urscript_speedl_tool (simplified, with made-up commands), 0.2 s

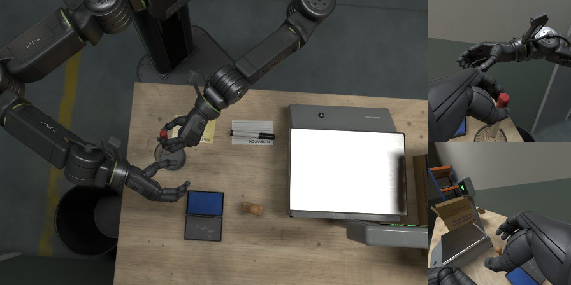R -80 782 50, 77 52 35, 48 -14 -86, 43, tips 12 12 105, 18 67 105, 3 67 105, -11 68 102, -23 69 92. L -122 821 144, -81 58 -9, 7 24 97, 13, tips 12 -25 104, 20 -48 105, 5 -53 105, -8 -36 47, -18 -35 42. Camera 1052, 0 99 16, 100 0 0

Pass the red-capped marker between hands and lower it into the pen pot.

right: speedl(in_tool([0.000, 0.000, 0.000, 0.00, 0.00, 0.00]), a=5)
right: rq_move(118)
right: set_thumb([0.000, 0.000, 0.000])
right: set_index([0.000, 0.000, 0.000])
right: set_middle([0.000, 0.000, 0.000])
right: set_ring([0.000, 0.000, 0.000])
right: set_little([0.000, 0.000, 0.000])
left: speedl(in_tool([-0.039, 0.012, 0.036, 0.05, -0.01, 0.01]), a=5)
left: rq_move(255)
left: set_thumb([0.000, 0.000, 0.000])
left: set_index([0.000, 0.000, 0.000])
left: set_middle([0.000, 0.000, 0.000])
left: set_ring([0.000, 0.000, 0.000])
left: set_little([0.000, 0.000, 0.000])
